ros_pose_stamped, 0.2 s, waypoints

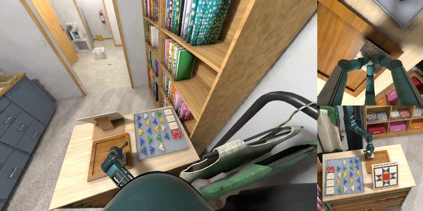R 362 268 907, 11 4 -99, -93 -34 -12, 9, tips 0 -12 152, 12 7 151, -11 6 151. Base. Camera 110 -1 1707, 69 -1 -72, -2 -100 0
pose: {position: {x: 0.3617, y: 0.2682, z: 0.9067}, orientation: {x: -0.817, y: 0.574, z: -0.034, w: 0.048}}
gripper: {position: 0.0090}
thumb: {thumb_x: 0.0000, thumb_y: -0.0124, thumb_z: 0.1516}
index: {index_x: 0.0116, index_y: 0.0067, index_z: 0.1513}
middle: {middle_x: -0.0110, middle_y: 0.0063, middle_z: 0.1512}
base: {forward: 0.0000, left: 0.0000, turn_left: 0.000}

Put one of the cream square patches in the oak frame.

pose: {position: {x: 0.3618, y: 0.2683, z: 0.8946}, orientation: {x: -0.816, y: 0.574, z: -0.037, w: 0.050}}
gripper: {position: 0.0000}
thumb: {thumb_x: 0.0000, thumb_y: -0.0019, thumb_z: 0.1459}
index: {index_x: -0.0014, index_y: -0.0007, index_z: 0.1434}
middle: {middle_x: 0.0010, middle_y: -0.0006, middle_z: 0.1442}
base: {forward: 0.0001, left: 0.0000, turn_left: 0.000}
